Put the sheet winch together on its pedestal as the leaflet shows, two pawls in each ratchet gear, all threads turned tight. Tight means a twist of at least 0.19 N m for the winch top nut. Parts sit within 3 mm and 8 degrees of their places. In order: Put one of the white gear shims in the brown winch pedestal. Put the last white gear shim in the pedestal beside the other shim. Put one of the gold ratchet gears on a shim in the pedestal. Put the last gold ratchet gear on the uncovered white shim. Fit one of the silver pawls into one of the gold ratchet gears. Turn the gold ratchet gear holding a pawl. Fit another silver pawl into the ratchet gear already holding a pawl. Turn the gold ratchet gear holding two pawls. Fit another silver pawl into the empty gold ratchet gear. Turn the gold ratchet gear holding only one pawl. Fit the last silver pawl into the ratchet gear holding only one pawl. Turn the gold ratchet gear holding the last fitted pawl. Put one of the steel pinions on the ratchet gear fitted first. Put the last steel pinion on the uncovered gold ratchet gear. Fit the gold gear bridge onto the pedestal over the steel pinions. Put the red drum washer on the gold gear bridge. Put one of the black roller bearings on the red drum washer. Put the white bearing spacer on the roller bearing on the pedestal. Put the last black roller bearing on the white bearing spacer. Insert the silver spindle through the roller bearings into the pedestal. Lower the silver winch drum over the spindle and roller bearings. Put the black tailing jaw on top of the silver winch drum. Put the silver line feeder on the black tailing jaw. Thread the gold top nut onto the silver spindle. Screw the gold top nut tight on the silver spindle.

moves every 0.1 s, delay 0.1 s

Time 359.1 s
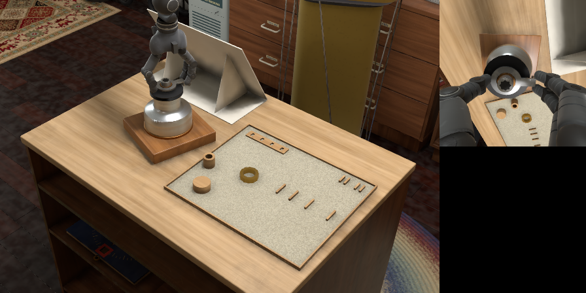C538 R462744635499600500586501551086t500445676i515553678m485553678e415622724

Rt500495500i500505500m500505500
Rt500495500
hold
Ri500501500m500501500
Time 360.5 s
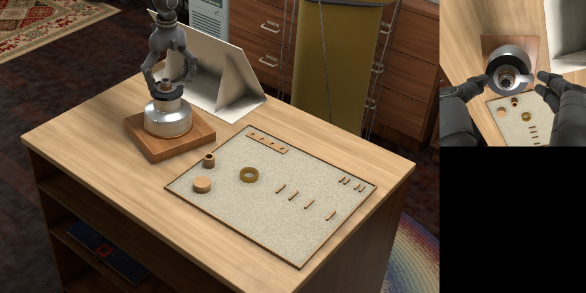C538 R462741635500600500586500551095t500441676i515558678m485558678e415621725

hold
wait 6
R504498494500498500500t500503500i500496500m500497500e502496494
R508496486500495500500t500511500i500488500m500488500e505492485
R514495474500490500500t500511500i500488500m500488500e509490473
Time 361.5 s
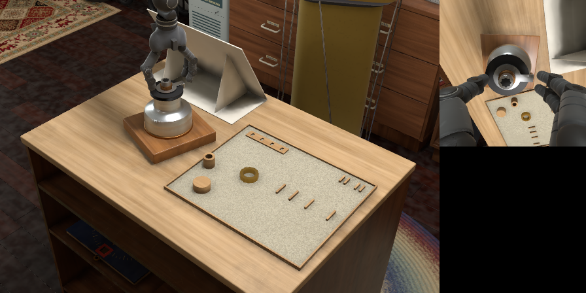C538 R463740633500600500585500552092t500442676i515556678m485557678e416619721

R519497465500485500500t500510500i500488500m500488500e513490463
R524504459500482500500t500502500i500498500m500498500e517493455
R527513459500481500500t500509499i500493499m500493499e520498451
R529520462499481500500t500505500i500497500m500496500e521501453
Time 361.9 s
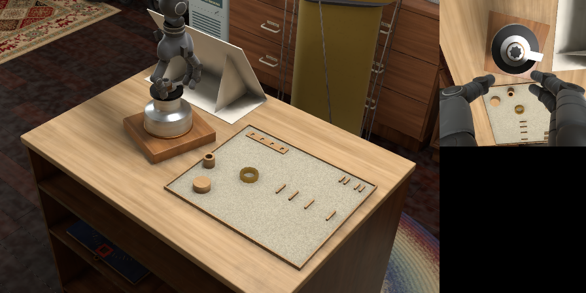C538 R471741618500600501571499570070t500453677i515545678m485545678e423616701

R531522463499481500500t500502500i500498500m500498500
R533524466499481500500t500509499i500492500m500492500
R535525468499481500500t500500501i500499500m500499500
R537526471499481500500t500499500
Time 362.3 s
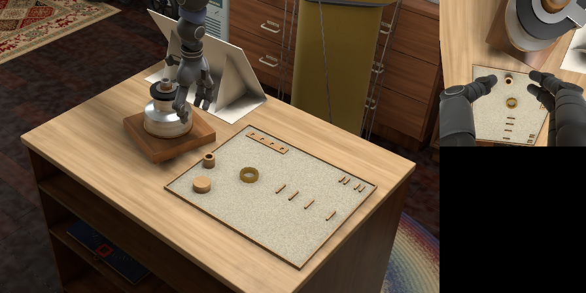C538 R484751602500600501548499588055t500461676i515538678m485539678e434618681

R538525473499481500500e527511460
R540525475499482499500e528510462
R542525477499482499500e529511464
R543525480498482500500e531512465
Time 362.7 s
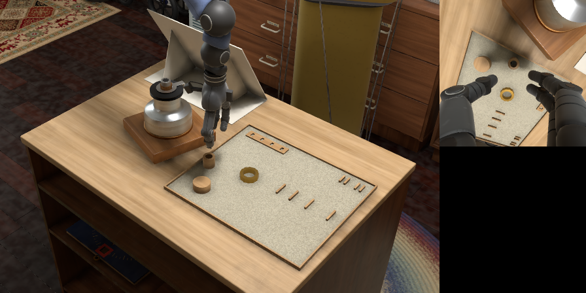C538 R500762590500600501522499597060t500458676i515540678m485540678e447623663

R544524482499482500500e530513468
R539523486499484500500e528513472
R532522490499488500500e523513478
R520517494499493500500e515512486
